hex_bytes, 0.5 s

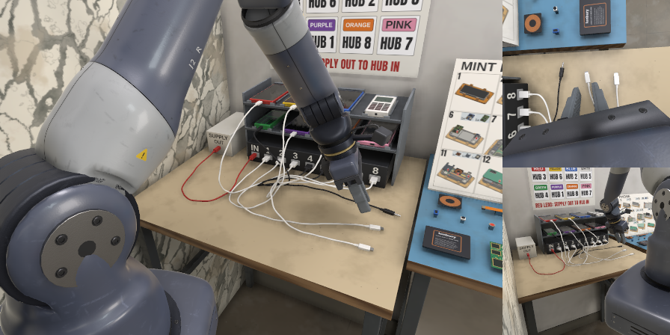R 202 407 557, 40 91 -11, -26 -1 -97, 24. Base. Camera 471, -3 49 87, 100 7 0

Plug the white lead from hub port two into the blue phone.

87182C9297AB7F48BBC90800800800
